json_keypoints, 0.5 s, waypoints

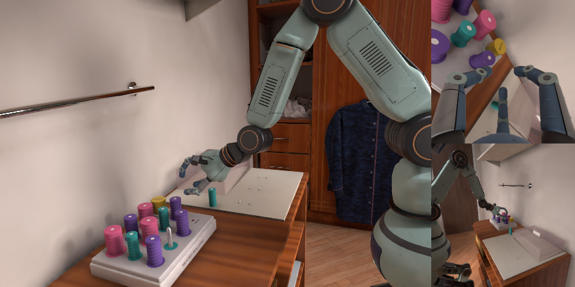R 533 93 146, 82 1 -57, 30 -86 41, 45, tips 0 -31 147, 26 15 146, -27 15 147. Base. Camera 104 786 486, 42 -87 -27, -91 -42 -7
{"arm": {"points": [434.7, 91.9, 215.0, 523.2, 121.1, 132.8, 542.7, 65.1, 159.6], "thumb": [0.0, -30.6, 146.8], "index": [26.4, 15.3, 146.3], "middle": [-26.6, 15.2, 146.6]}, "base": [0.0, 0.0, 0.000]}

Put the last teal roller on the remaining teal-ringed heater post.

{"arm": {"points": [415.6, -33.5, 169.8, 505.8, -5.6, 89.0, 523.9, -61.9, 115.8], "thumb": [0.0, -30.7, 146.7], "index": [26.4, 15.4, 146.2], "middle": [-26.1, 15.5, 146.5]}}
